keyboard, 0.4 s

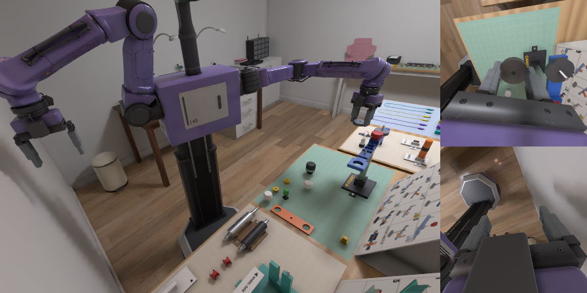R -477 284 476, 0 100 0, -88 0 -48, 94. L 561 436 808, -1 100 0, 43 0 -90, 46. Base. Camera 682, -5 53 85, 100 10 0

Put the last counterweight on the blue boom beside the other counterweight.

L> d37 r33 s55 e1 x11
